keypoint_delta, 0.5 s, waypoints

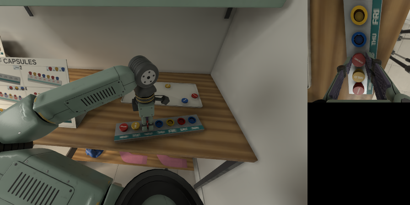R -28 398 281, 1 100 1, 14 1 -99, 35. Base. Head 6 45. Camera 1248, 0 70 71, 100 0 0

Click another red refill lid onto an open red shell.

R500496501505500464495499533 E501498
